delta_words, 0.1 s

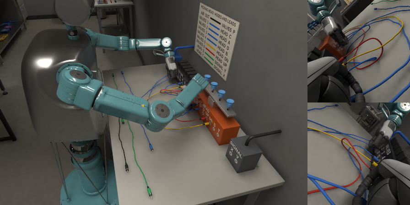R 170 679 910, 1 100 6, -14 -6 99, 0, tips 17 38 106, 19 53 108, 7 45 63. L 107 682 1155, 1 100 -7, -35 7 93, 0, tips 17 -38 106, 19 -53 109, 7 -45 62. Base. Camera 716, 0 60 80, 100 0 0

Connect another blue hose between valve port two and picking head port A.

R right 1 away 1 tipnear 2 tipright 3t501506497i501494496m500500500 L right 2 down 3 away 1 tipaway 2 cw 1 tipleft 2t501493497i501507496m500500500 B500500500
